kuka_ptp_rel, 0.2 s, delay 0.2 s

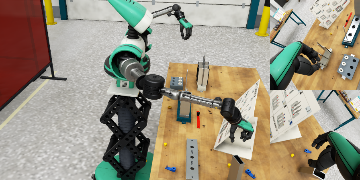R joints 95 60 -98 49 119 -59 -45, 590 -490 198, -2 -1 -100, 90 45 -2, 39, tips 15 20 124, 24 74 126, 6 74 126, -10 40 66, -22 39 59. L joints 92 112 -65 115 119 -80 -27, 315 430 356, -1 -1 -100, -82 57 0, 4, tips 15 -38 124, 24 -56 125, 6 -57 125, -10 -40 66, -21 -39 60. Torso joints 345. Base. Camera 303 -1567 1012, -15 86 -49, 98 17 0

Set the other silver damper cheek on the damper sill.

R: PTP_REL {A1 0.00, A2 0.09, A3 0.01, A4 0.07, A5 0.01, A6 0.01, A7 -0.02}
L: PTP_REL {A1 0.03, A2 0.06, A3 0.04, A4 0.10, A5 0.02, A6 -0.01, A7 0.05}
L: GRIP(3.8)
SET_base({forward -0.9, left -31.2, turn_left 0.17})
